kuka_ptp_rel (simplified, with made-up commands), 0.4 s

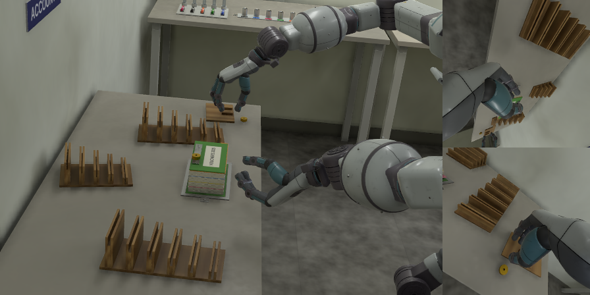R joints 106 80 -91 105 66 -41 29, 710 -489 54, 3 1 -100, 99 11 3, 34, tips 21 31 154, 34 85 155, 9 85 154. L joints 127 68 -126 136 1 -37 -103, 655 165 150, 80 -59 12, -18 -5 98, 22, tips 21 -37 153, 30 -80 155, 6 -79 155. Torso joints 405. Base. Camera 710 1671 907, 1 -91 -42, -100 -5 8

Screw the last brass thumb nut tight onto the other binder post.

R: PTP_REL {A1 -1.15, A2 5.05, A3 1.00, A4 5.98, A5 -2.29, A6 -0.55, A7 2.87}
